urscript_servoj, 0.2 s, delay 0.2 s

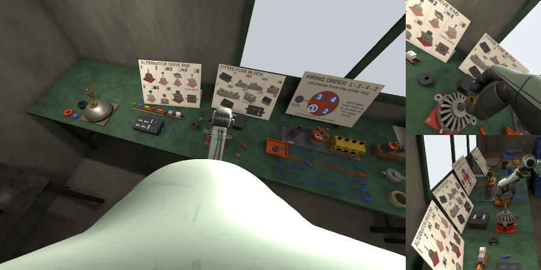R joints 12 5 116 -3 -83 4, 586 -102 184, 2 -1 -100, 96 -29 2, 14, tips 20 37 148, 31 70 150, 8 69 150, -13 51 67. Torso joints 715. Camera 96 -2 918, 50 -1 -87, -2 -100 0
servoj([0.2175, 0.0905, 2.0215, -0.0459, -1.4447, 0.0650])
rq_move(225)
set_thumb([0.020, 0.037, 0.148])
set_index([0.031, 0.070, 0.150])
set_middle([0.008, 0.069, 0.150])
set_ring([-0.013, 0.051, 0.067])
set_torso([0.715])

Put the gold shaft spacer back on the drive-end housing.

servoj([0.2162, 0.0622, 1.9693, -0.0476, -1.3635, 0.0699])
rq_move(255)
set_thumb([0.021, 0.052, 0.144])
set_index([0.030, 0.063, 0.148])
set_middle([0.008, 0.062, 0.146])
